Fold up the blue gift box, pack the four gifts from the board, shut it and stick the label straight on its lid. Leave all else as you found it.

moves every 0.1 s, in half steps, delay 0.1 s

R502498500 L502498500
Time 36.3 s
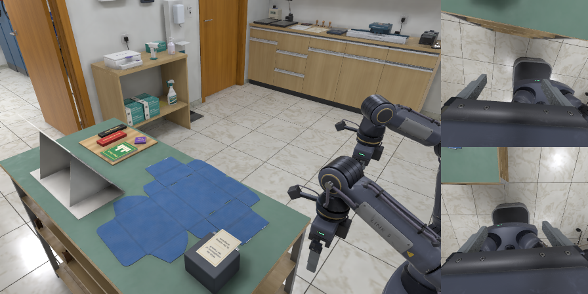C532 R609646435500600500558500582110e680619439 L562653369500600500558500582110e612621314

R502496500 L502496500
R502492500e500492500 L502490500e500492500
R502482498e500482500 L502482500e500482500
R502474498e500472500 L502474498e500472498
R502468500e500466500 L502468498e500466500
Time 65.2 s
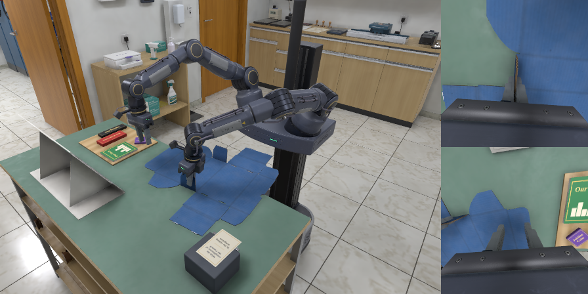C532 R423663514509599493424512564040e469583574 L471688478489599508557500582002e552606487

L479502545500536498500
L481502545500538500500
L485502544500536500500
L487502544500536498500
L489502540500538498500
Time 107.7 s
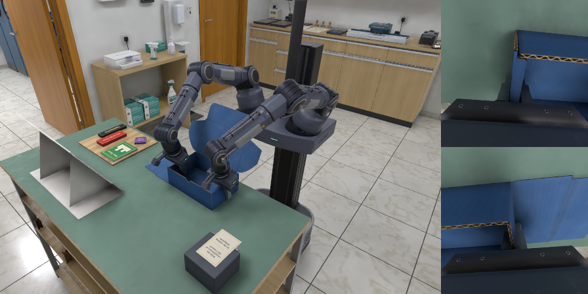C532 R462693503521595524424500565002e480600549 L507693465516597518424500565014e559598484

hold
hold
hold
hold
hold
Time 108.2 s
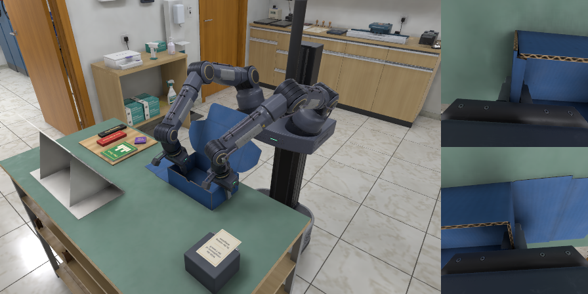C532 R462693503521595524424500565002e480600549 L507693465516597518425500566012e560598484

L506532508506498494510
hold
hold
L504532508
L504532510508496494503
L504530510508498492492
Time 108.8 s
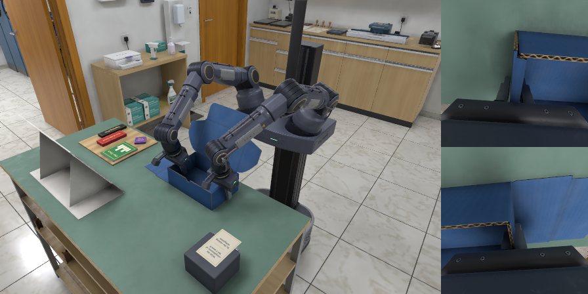C532 R462693503521595524424500565002e480600549 L507693465515597517425500566022e560597484

hold
hold
L508526512
L508522512512500488500
L506518512
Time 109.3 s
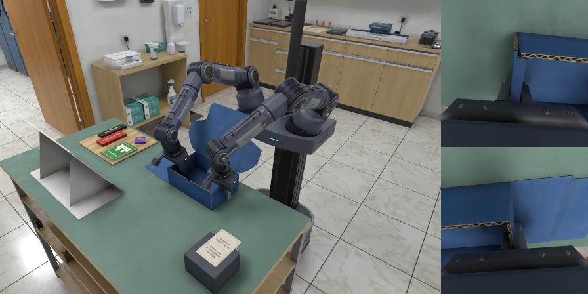C532 R462693503521595524424500565003e480599550 L507693465514598516424500565014e560597484

L506518512
hold
hold
L506502508
L506490506508502492493
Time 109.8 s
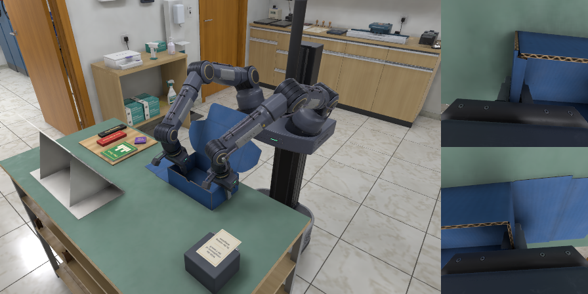C532 R462693503521595524424500565003e480599550 L507693465515597517424500565014e560597484

L506488506
hold
hold
hold
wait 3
L500500504502500498503
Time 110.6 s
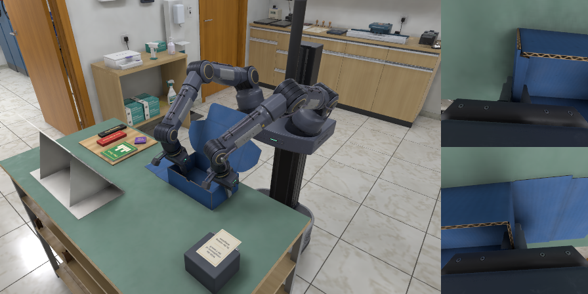C532 R462693503521595524424500565002e480599550 L508691466518596520424500565009e560597484

L500508502
L500518502
L500530502
L502542502
L504542504
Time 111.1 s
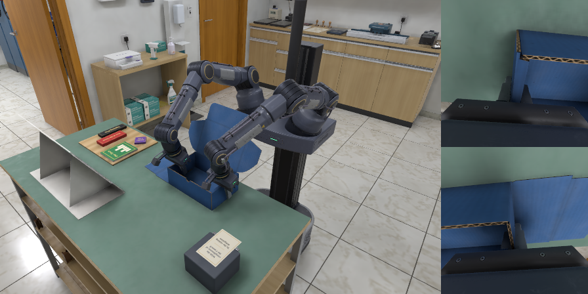C532 R462693503521595524424500565002e480599549 L507693465515597518424500565012e560598484

L506538506506500492488
hold
hold
hold
hold
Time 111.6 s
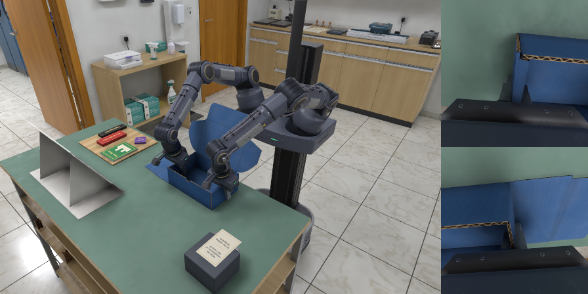C532 R462693503521595524424500565002e480599549 L507694464514598515424500566009e560597484

hold
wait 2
L508534512512500488510
L506534512512500490505
hold
hold
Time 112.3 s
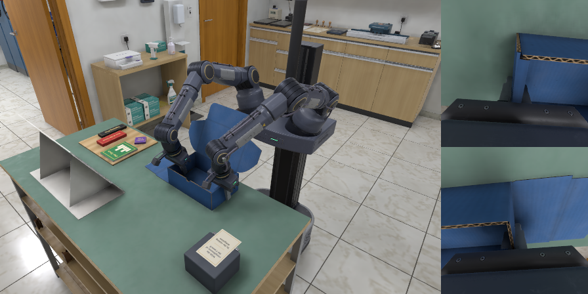C532 R462693503521595524424500565002e480599550 L507694464514598515425501566018e560597484

L504534514512500490500
hold
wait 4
L506532512
L504524514
L504516514
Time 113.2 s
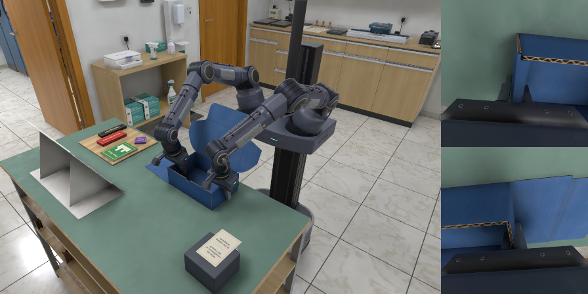C532 R462693503521595524424500565002e480599550 L507694464514598516424500565014e560597484

L504516514
hold
hold
R506508506504500498528
R504504504502500498500
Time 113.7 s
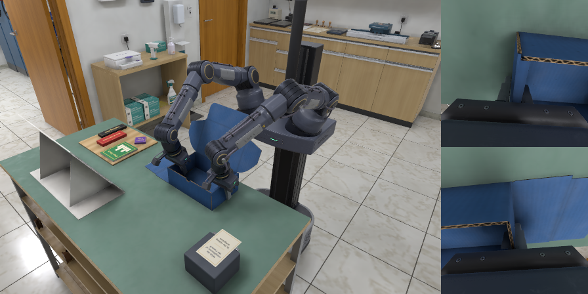C532 R462693503521595524424500566002e480599550 L507693465515597518424500565014e560598484

R504502504
hold
hold
R504496504
R504462504
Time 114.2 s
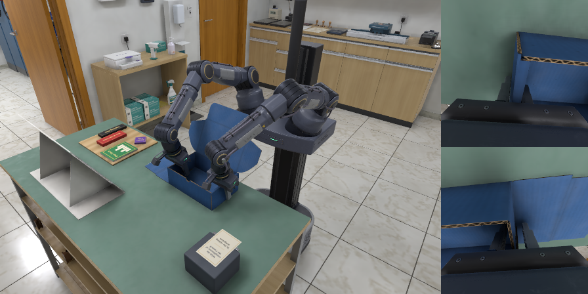C532 R463693503521595524425500566030e480598550 L507693465515597518424500565014e560597484

R502422502500500500500
R500400500492500502500
R496404504488500504514
R475424523486500506500
R453452542484500507500
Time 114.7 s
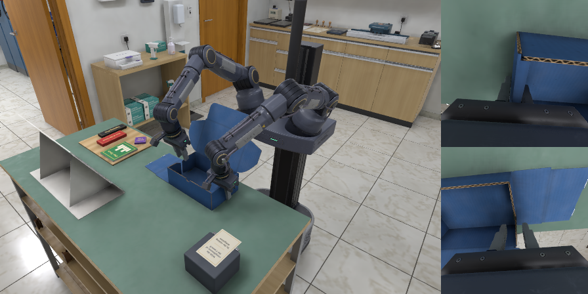C532 R461670505518597517424502566030e482582559 L507693465515597518424500565014e560597484

R438490556482502507500
R430516562482502507500
R426528566482500507500
R428530564482500507500
R430530564484502507500
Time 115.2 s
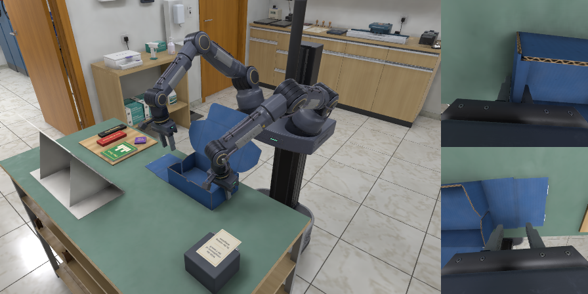C532 R442673521512599500425509565044e475575576 L507693465515597518424500565014e560597484

R434526558484502507500
R457516537
R486504514496500502500
hold
hold
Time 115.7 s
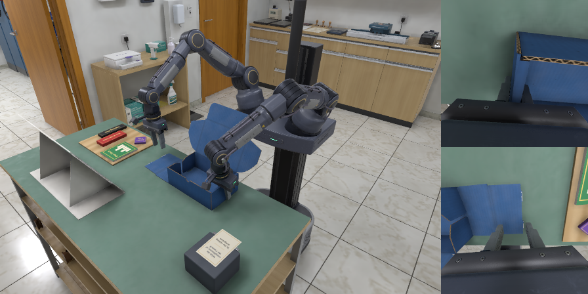C532 R433677529509599493425512565044e471575583 L507693465515597518424500565014e560597484

hold
R500500500
R500518500
R500548498
R500566498
R498566498500500502500
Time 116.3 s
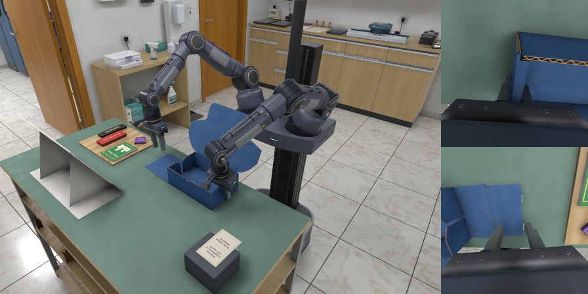C532 R433681529509599493425512565044e469578581 L507693465515597518424500565014e559598484

R498554500
R500540500
R506524496 L504518510
R516508487 L502518512
R519502483
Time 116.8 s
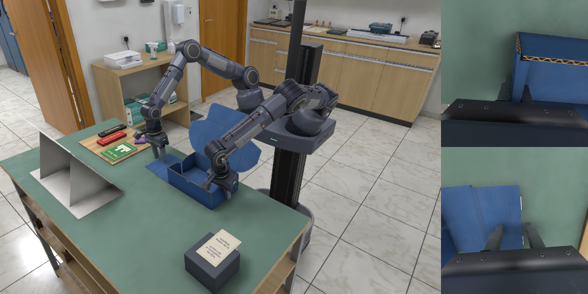C532 R433694528508599493425510565045e467584577 L507693465515597518424500565014e559598484

R516502487
hold
R510496492500498500500
R512490492502498502500
R512480492504500504500
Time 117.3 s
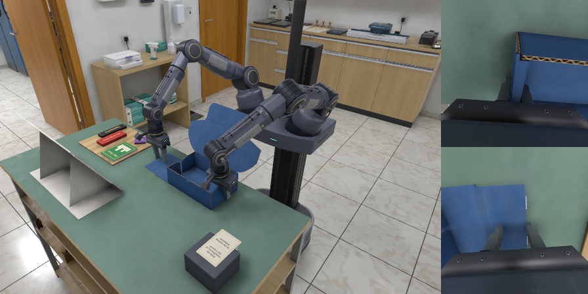C532 R434694527506600495424508565046e468583575 L506693465515597518424500565014e559598484

R514474490504500506500
R516470487506500508500
R519470483508498508500
R521470481508498510500
R523474479506500510500
